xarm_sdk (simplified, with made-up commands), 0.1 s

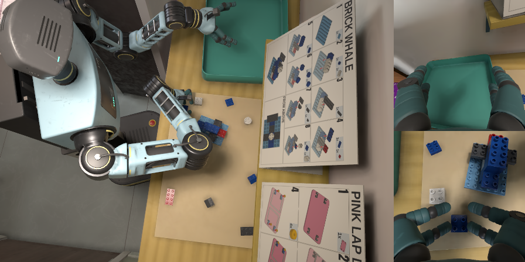R 363 -37 41, 48 -23 -85, -43 -90 0, 24, tips 19 -20 109, 19 20 109, -19 20 109, -19 -21 109. L 577 155 277, 88 -7 -47, -22 -93 -28, 112, tips 19 66 131, 19 -66 131, -19 -66 131, -19 66 131. Base. Camera 308 -390 1147, 5 22 -97, 96 -27 -1
right.set_servo_cartesian([362.8, -36.9, 41.0, 179.7, -32.1, -25.1])
right.set_gripper_position(185)
right.move_thumb(18.6, -20.1, 109.3)
right.move_index(18.6, 20.4, 109.5)
right.move_middle(-18.6, 20.3, 108.9)
right.move_ring(-18.6, -20.7, 109.0)
left.set_servo_cartesian([576.9, 155.2, 276.7, -149.1, -56.8, -39.8])
left.set_gripper_position(850)
left.move_thumb(18.6, 66.1, 131.0)
left.move_index(18.6, -66.1, 131.0)
left.move_middle(-18.6, -66.1, 131.0)
left.move_ring(-18.6, 66.1, 131.0)
base.move(0.0, 0.0, 0.0)

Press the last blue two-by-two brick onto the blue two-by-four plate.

right.set_servo_cartesian([362.7, -36.4, 33.5, 179.6, -32.0, -25.5])
right.move_thumb(18.6, -19.9, 109.3)
right.move_index(18.6, 20.5, 109.4)
right.move_middle(-18.6, 20.6, 109.0)
right.move_ring(-18.6, -20.3, 109.0)
left.set_servo_cartesian([576.9, 155.4, 276.6, -148.9, -56.8, -40.0])
base.move(0.1, -0.1, 0.0)
